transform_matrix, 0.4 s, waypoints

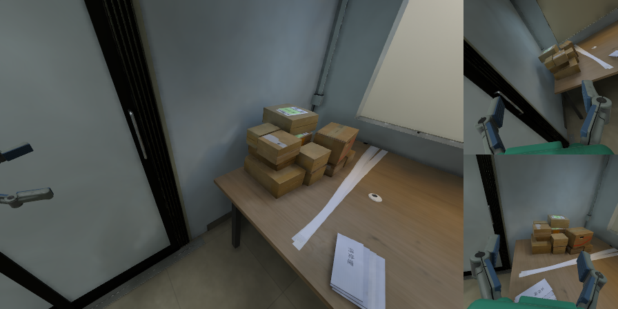R 362 -442 476, 84 54 -7, 53 -83 -17, 116. L 331 450 448, 86 -50 -10, -50 -79 -36, 116. Base. Head 10 33. Camera 126 15 661, 83 15 -54, 18 -98 0
right matrix: 0.152 0.527 0.836 0.362 -0.108 -0.832 0.545 -0.442 0.982 -0.173 -0.070 0.476; gripper: 0.116
left matrix: -0.107 -0.501 0.859 0.331 -0.359 -0.786 -0.503 0.450 0.927 -0.363 -0.095 0.448; gripper: 0.116
base: 0.000 0.000 0.000
head: 0.176 0.576

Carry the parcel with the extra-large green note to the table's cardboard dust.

right matrix: 0.152 0.527 0.836 0.363 -0.108 -0.832 0.544 -0.442 0.982 -0.173 -0.069 0.476
left matrix: -0.016 -0.586 0.810 0.476 -0.396 -0.740 -0.543 0.384 0.918 -0.330 -0.220 0.436
head: 0.174 0.576
